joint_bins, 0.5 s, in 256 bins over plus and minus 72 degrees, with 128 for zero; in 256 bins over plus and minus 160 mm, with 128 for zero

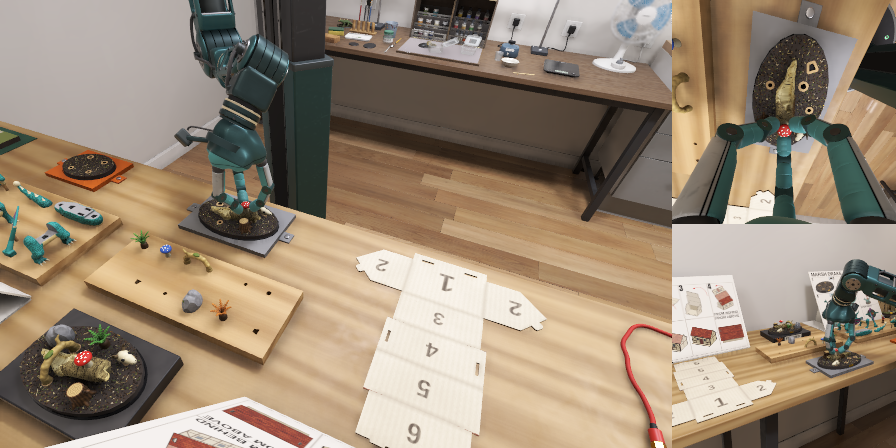R joints -88 7 103 -37 -92 -118, 159 361 59, 0 1 -100, -94 -33 -1, 14, tips 0 -15 153, 13 8 152, -14 8 153. Torso joints 783. Base. Camera 306 887 477, -42 -62 -66, -85 52 5

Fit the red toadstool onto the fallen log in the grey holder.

128 128 128 128 128 128 40 128 123 129 131 130 129 125 130 129 128 128 128 128
